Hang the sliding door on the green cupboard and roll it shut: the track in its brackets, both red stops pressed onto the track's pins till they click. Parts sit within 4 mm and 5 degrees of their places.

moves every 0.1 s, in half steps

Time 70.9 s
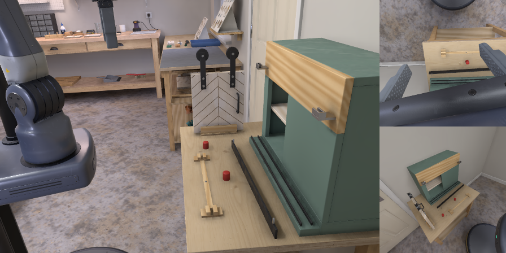C524 R458523410500600500470500595110e382469444

hold
B505499500
B518498500
B533496501
B545494501
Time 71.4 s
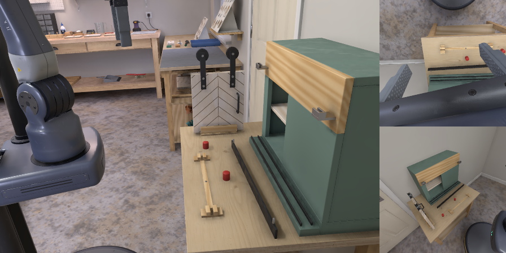C524 R467523412500600500470500595110e389469445

B549493501
B544494500
B533496500
B518498500
hold
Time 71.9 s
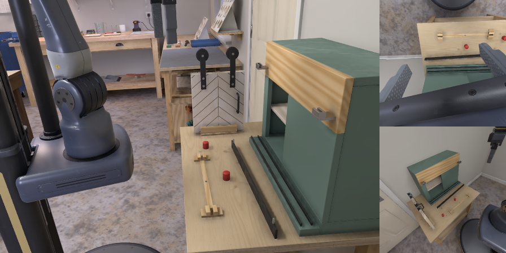C524 R487523416499600500469500595110e410469449

hold
hold
hold
hold
hold
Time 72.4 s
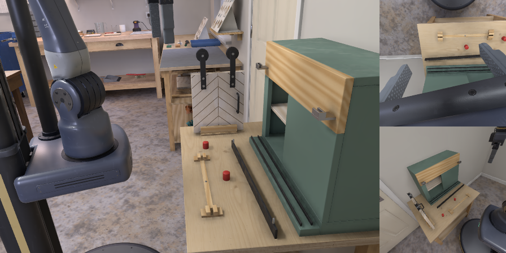C524 R485523416500600500469500595110e409469449

R502502501500500500460
R507514503500494500460
R516532509500488500460
R530558517500480500460
R542578524500472500460
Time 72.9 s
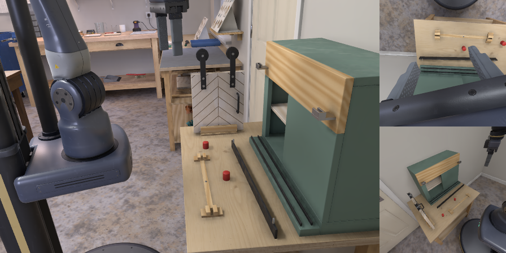C524 R490532418500600500458500591075e411468447

R547588528500468500460
R547590528501468498500
R548590526501468498500
R548590526500468500500
R548590526500466500500
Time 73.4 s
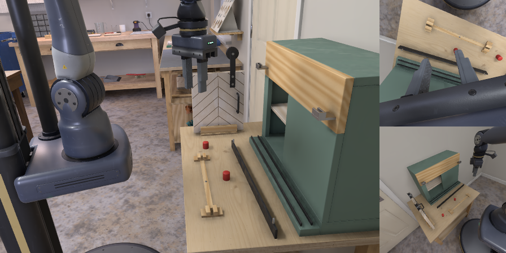C524 R503557426499600499432500574040e426467442

R547592528501466498500
R547590528501468498500
R546588525501468498500
R548590526501468498500
R547590528501468498500
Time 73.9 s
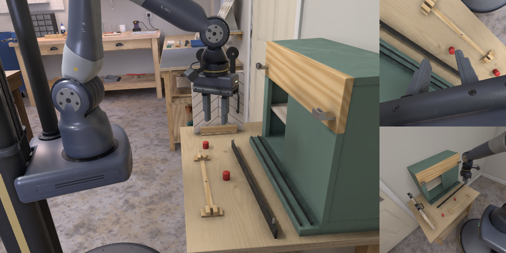C524 R517583434500600500413500549040e449471440

R547590528500468500500
R546588525500468500500
R546590525501466498500
R545590527501466498500
R545588527501468498500
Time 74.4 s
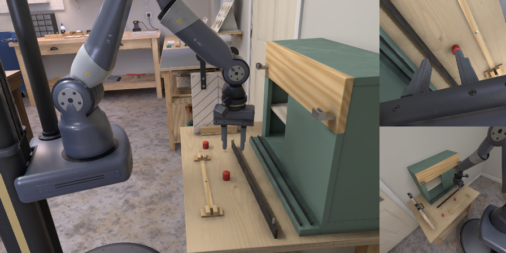C524 R530608441499600500402499519040e474483442

R546588525501468498500
R544588525501468498500
R540582525500470500500
R531562519500478500500
R521542513501486498500
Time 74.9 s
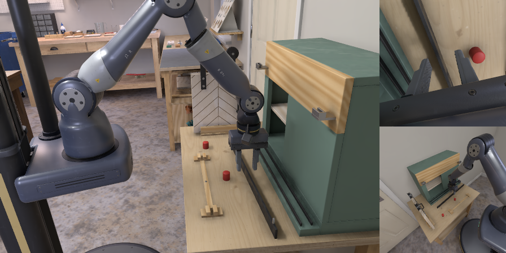C524 R541629447499600500400499493040e493501446

R509518504501494498500
hold
hold
hold
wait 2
R496496498
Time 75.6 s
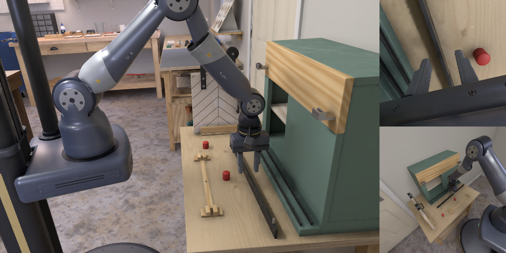C524 R542630448500600500400500491040e495503446

hold
hold
hold
R500506500500500500486
R502516501
R504528502
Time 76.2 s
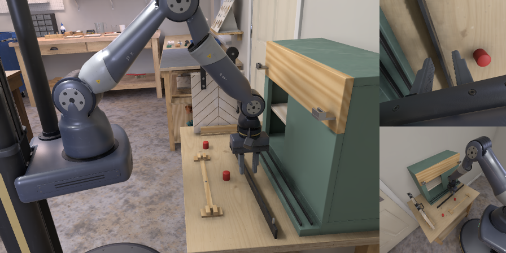C524 R542632448499600500400499491027e496504446

R502534501
R500530500
R498520499
R498510499
hold
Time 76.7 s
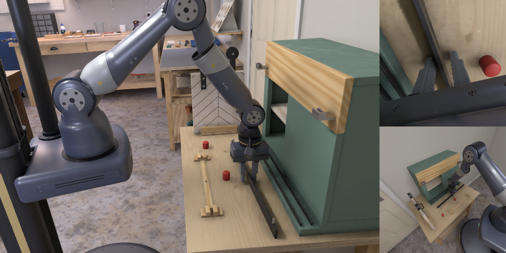C524 R542639448499600500400499491026e499509446

hold
hold
R498498499500500500474
hold
hold
hold
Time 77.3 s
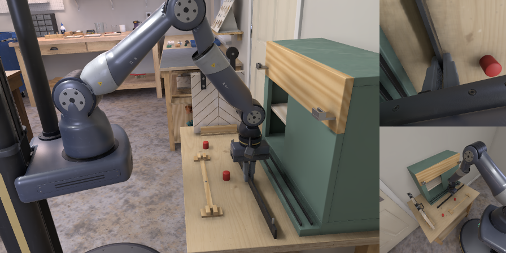C524 R542639448500600500400500491006e499509446

R498500499
hold
R498494499
R498484499
R500462500
R500438500
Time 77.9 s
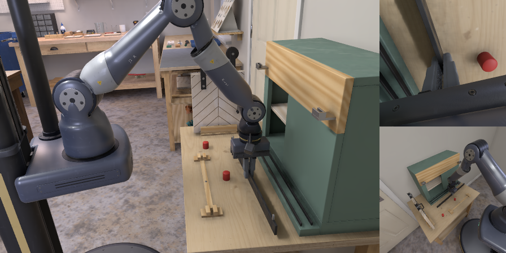C524 R542634448499600500400499491006e497506446

R502412501
R503396503
R504390506
R506390507503502499500
R508390506
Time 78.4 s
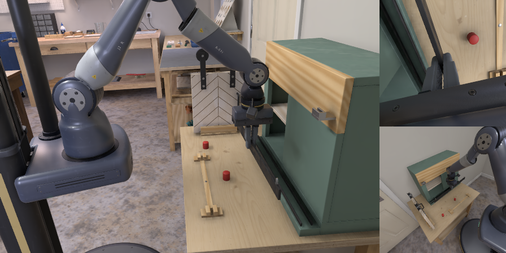C524 R543607449500600501400500492006e484491446

R507390505
R506392507
R504390506500502500500
R506390507
R506392507502502501500
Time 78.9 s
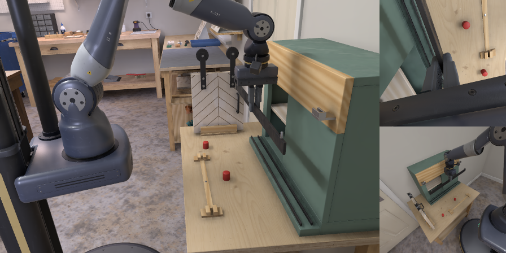C524 R545577451500600501400500493006e472482446

R508394508
R510394506
R526410506
R547434506
R560464505502502501500
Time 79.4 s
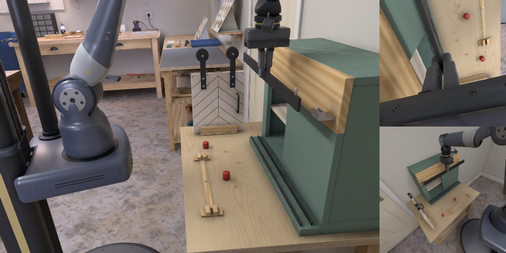C524 R553555453499600502400499494006e470481446

R563484504
R551494502
R534496501
R517496501
hold
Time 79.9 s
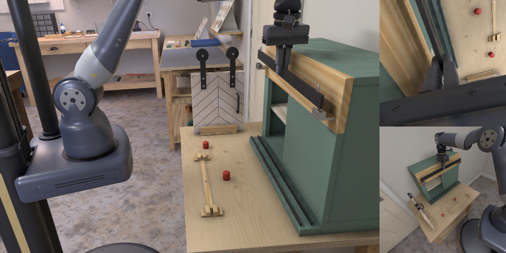C524 R564554454499600502400499495006e481488447

hold
hold
R497498497
R497502497
R497506497
R498508499
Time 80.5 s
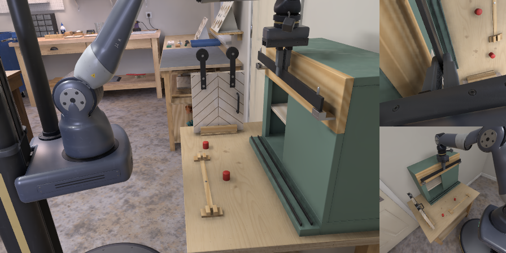C524 R564556453499600502400499495006e481489447

R498504495
R499498493
R499498493498500499500
R497502497
R497504497497500501500
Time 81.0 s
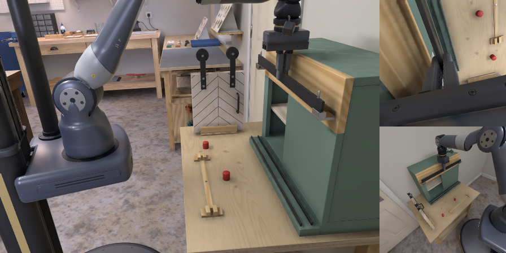C524 R564558452499600502400499495006e481489447

R498504499498500499500
R498506499498500499500
R498504499
hold
hold
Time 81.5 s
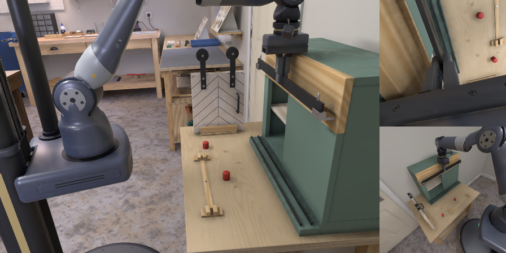C524 R564560452499600500400499495006e482489447

R498502499500500500512
hold
hold
hold
R496492498
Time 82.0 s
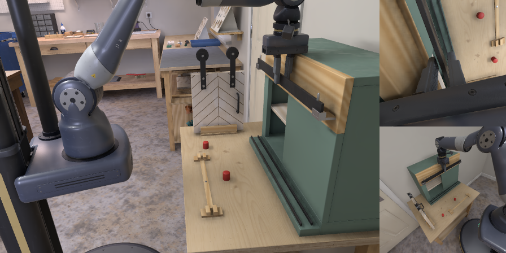C524 R564560452499600500400499495018e482489447

R496482498
R498468499
R498452499
R483450499
R456462497
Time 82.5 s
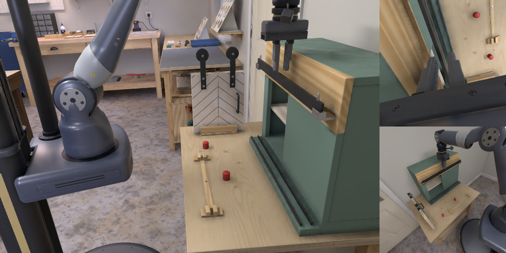C524 R561551452499600500400499495018e480487447

R439488496500504500500
R436516498500512500500
R447540498500520500500
R460556499500526500500
R470566500500530500500
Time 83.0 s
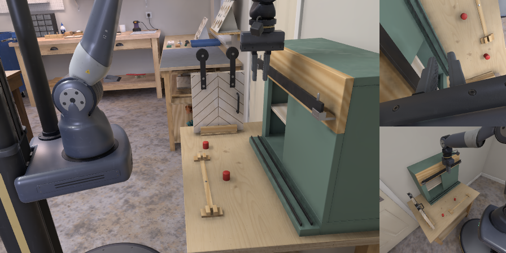C524 R547560452499600500401499512018e467479446

R474572500500534500500
R474576500500536500500
R471578501500536500500
R470578500500536500500
R470580500500536500500
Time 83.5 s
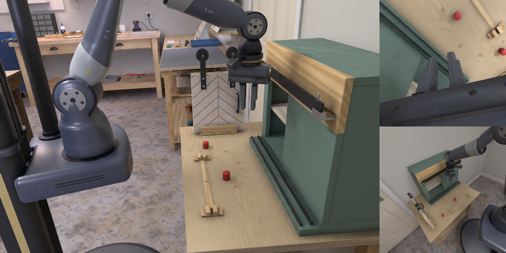C524 R540581452499600500410500544018e468480447

R471578501500536500500
R471580501500536500500
R471580501500536500500
R470580500500536500500
R471578501501536498500
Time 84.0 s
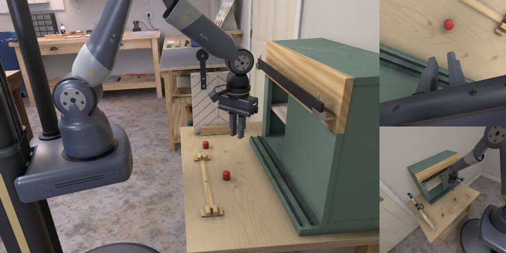C524 R533602453499600500429499570018e475484448

R471580501501536498500
R471578501500536500500
R470578500500536500500
R474566500500530500500
R483546499500520500500
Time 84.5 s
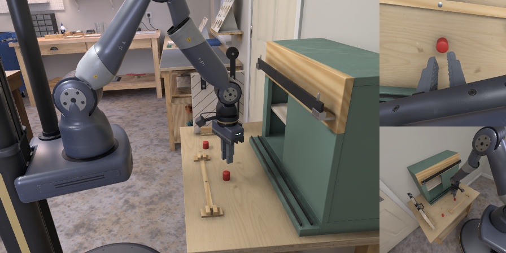C524 R525624453500600500457500590018e485492449

R490526498500512500500
hold
R498500499
hold
hold
R500502500500500500522
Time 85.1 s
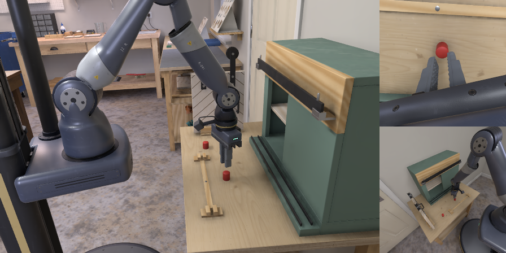C524 R524627453500600500461500592018e487494449

R500508500
R501514498
R501518498
R501522498
R501526498
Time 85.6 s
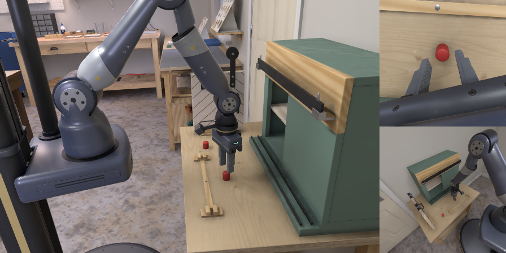C524 R525631453499600500461500592040e490497450

R498530499
R498534499
R500528500
R498518499
R498508499
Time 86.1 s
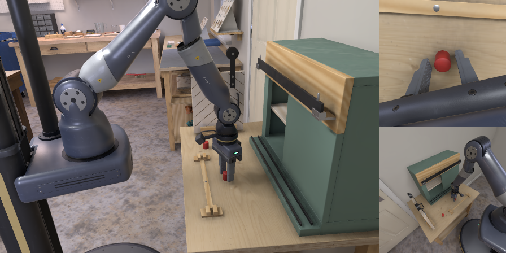C524 R525639453499600500461500592040e494502450

hold
hold
hold
R500498500500500500460
hold
hold
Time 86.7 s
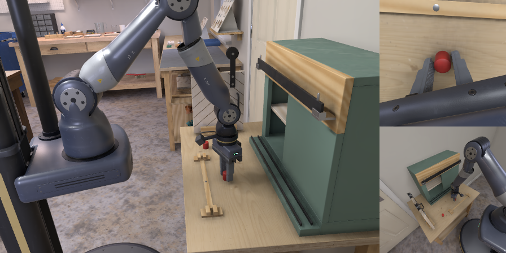C524 R525639453500600500461500592026e495503450

hold
hold
hold
R498490499
R498476499
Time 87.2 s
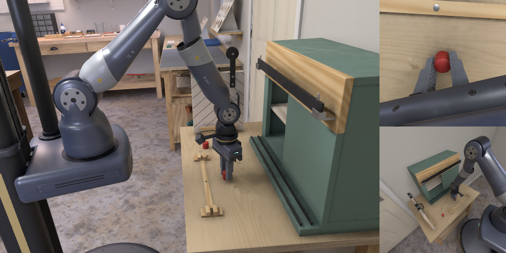C524 R525638453499600500461500592023e494502450

R500454494
R506426485500502500500
R513412473500504500500
R520410456500508500500
R525414445500510500500
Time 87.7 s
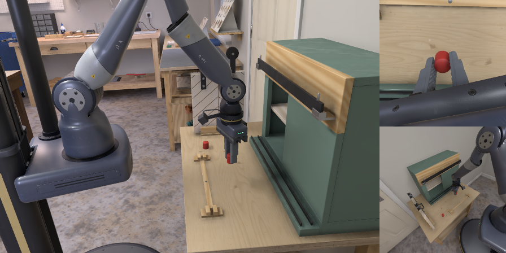C524 R529617446500600500465500594023e483490445

R528414442500510500500
R528416442500510500500
R525416443500510500500
R525416443500510500500
R528416442498510499500
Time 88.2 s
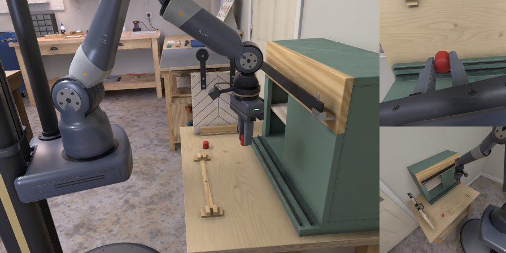C524 R536593430500600501474499597023e473482438

R528416442497510501500
R525416443499510502500
R525416443500510500500
R525418443500508500500
R527420446500508500500
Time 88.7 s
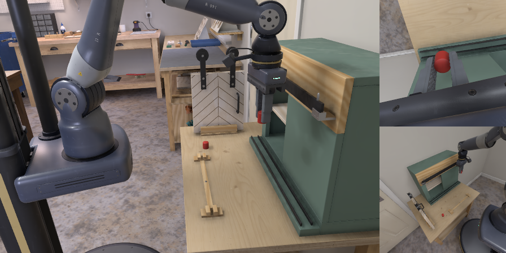C524 R544570414499600500483500598023e468480433

R526426448500510500500
R522428451500510500500
R521432455500508500500
R520438456500506500500
R523442460500506500500
